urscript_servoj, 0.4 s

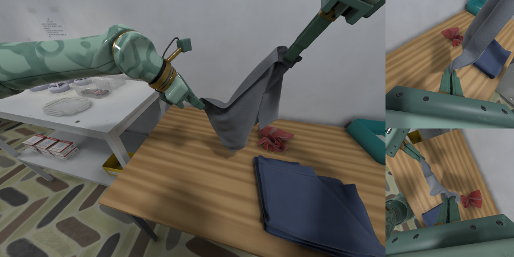R joints 137 46 -76 96 -118 127 -51, 507 -207 1213, 38 19 -91, 84 -48 26, 3. L joints 123 32 -93 103 -92 55 -14, 547 -21 1070, 29 -66 -69, -94 -33 -8, 2. Torso joints 220. Base. Head 0 40. Camera 205 0 1263, 77 0 -64, 0 -100 0
servoj([2.3899, 0.7955, -1.3277, 1.6797, -2.0646, 2.2148, -0.8853]) # right
rq_move(249) # right
servoj([2.1532, 0.5511, -1.6314, 1.8019, -1.6000, 0.9567, -0.2374]) # left
rq_move(251) # left
set_torso([0.220])
set_base([0.000, 0.000, 0.0000])
set_head([-0.0023, 0.6979])

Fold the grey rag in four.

servoj([2.3349, 0.8222, -1.3287, 1.7598, -1.9819, 2.2239, -0.9643]) # right
rq_move(248) # right
servoj([2.2513, 0.5830, -1.6484, 1.8091, -1.4919, 1.2118, -0.4958]) # left
rq_move(255) # left
set_base([0.000, 0.000, -0.0003])
set_head([-0.0048, 0.6980])
